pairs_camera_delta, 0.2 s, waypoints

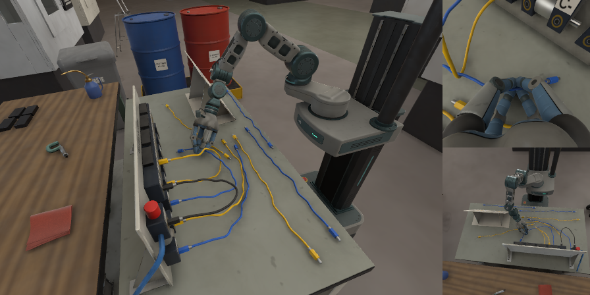R -95 8 925, -29 96 0, -37 -11 92, 0, tips 0 -8 160, 10 0 160, 0 11 159, -11 0 160. Base. Camera 632, -6 -76 -65

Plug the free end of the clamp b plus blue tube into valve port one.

position x=+2 y=+0 z=+7 rotation rx=-0.1 ry=+2.2 rz=+0.8 grip=-1 thumb thumb_x=+0 thumb_y=+19 thumb_z=-10 index index_x=-25 index_y=+0 index_z=-15 middle middle_x=+0 middle_y=-22 middle_z=-13 ring ring_x=+23 ring_y=+0 ring_z=-15
